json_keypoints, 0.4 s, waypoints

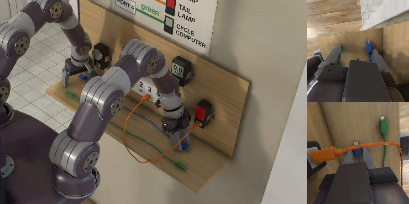R 513 -222 17, 5 -33 -94, -100 4 -6, 31. L 504 300 16, 9 27 -96, 95 -31 0, 89. Base. Camera -521 -880 1225, 61 47 -65, 65 -76 6
{"right": {"points": [507.5, -181.7, 130.1, 538.4, -222.6, 18.7, 487.4, -220.8, 15.6]}, "left": {"points": [492.9, 266.9, 130.5, 556.0, 282.5, 15.7, 452.2, 317.0, 15.5]}, "base": [0.0, 0.0, 0.000]}

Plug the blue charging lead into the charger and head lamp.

{"right": {"points": [508.7, -182.2, 127.6, 524.2, -222.4, 15.1, 504.2, -221.7, 13.9]}, "left": {"points": [494.8, 266.2, 129.3, 536.6, 288.9, 14.4, 474.4, 309.8, 14.6]}}
